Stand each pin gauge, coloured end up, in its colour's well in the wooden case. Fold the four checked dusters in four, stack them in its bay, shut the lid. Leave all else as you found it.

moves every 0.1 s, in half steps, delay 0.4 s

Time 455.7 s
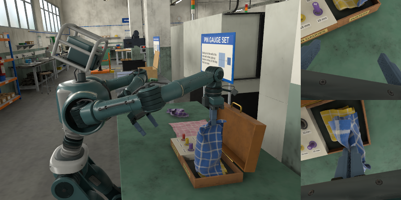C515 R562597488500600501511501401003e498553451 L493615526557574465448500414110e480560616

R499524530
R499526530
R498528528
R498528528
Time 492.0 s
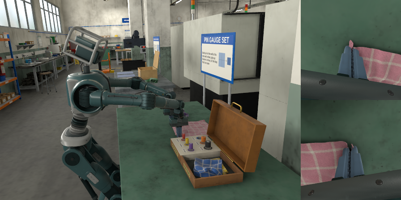C515 R538660600501600500401501483002e491581546 L530659657501600500599499515002e467585694

R494494499 L497494502500500503500
R496488498 L497486502
R493484497498500501500 L493482500
R475486496500500500500 L476484497500500497500
R457490494500500497500 L456490497502500496500
R447490493501500494500 L445492495501500494500
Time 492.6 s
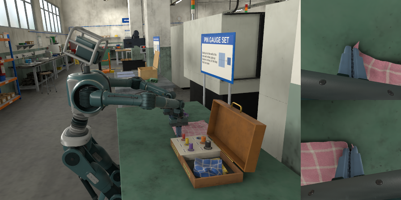C515 R537658600500600500401500484002e491580545 L529658657499600500599501515002e467584695

R447490493501500494500 L445492495501500494500
R447492493499500496500 L445492495
R448492492499500496500 L445492495500500497500
R448492492499500496500 L445494495501500494500
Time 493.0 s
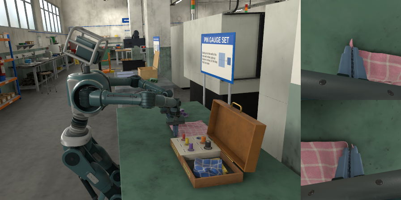C515 R529656599502600501401502484002e491577538 L522655656503600500599497515002e463582702

R447492493501500494500 L445494495501500494500
R447492493501500494500 L446492496501500494500
R447494493 L446492496501500494500
R443496491500500497500 L444494493502500496500
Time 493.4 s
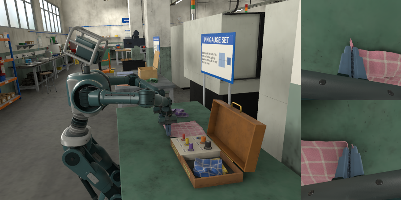C515 R517654597507600501401507484002e490573532 L508653655507600501599493515002e458580710

R440496488499500496500e495484482 L440498491
R438496488499500496500 L439498489500500497500
R439498489 L437498490500498497500
R437500490500500497500 L437498490502500496500
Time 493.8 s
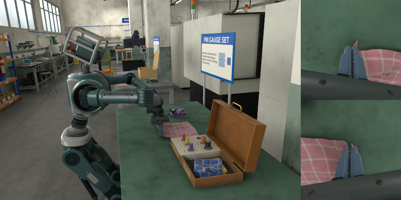C515 R507652597510600502402510484002e488571527 L498652654511599501598489515002e454579715

R438498488500500497500 L437498490502500496500
R438498488499500496500 L437498490500500497500e490496510
R439498489 L437500490500500497500
R437498490500500497500 L439498489500500497500
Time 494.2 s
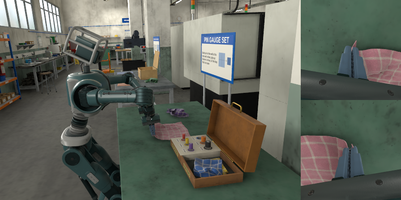C515 R492652594513599502402513484002e487570524 L483651652514599502598486515002e450579719

R439496489500500497500 L440498491500500497500
R449492489500500500500 L451492493500500500500
R463486492498500504500e501490504 L462486495501500504500
R469484495e502486503 L469482495
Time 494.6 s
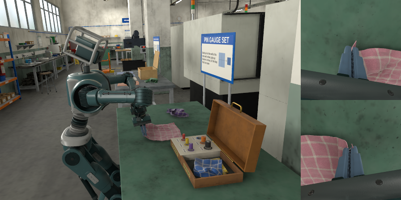C515 R480651593515599502402515485002e487570523 L471651650516599502598484515002e448579721

R472484495498500504500e501490504 L471484493501500504500
R481490497e501492502 L481490497
R493496497e500496500
hold
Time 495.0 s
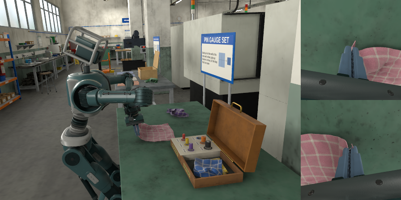C515 R471648591514599502402514485002e487569524 L462648649515599502598485515002e448579721

hold
hold
hold
R508486501500500503500 L508484501498500504500
R518472502499500506500 L518470502497500507500
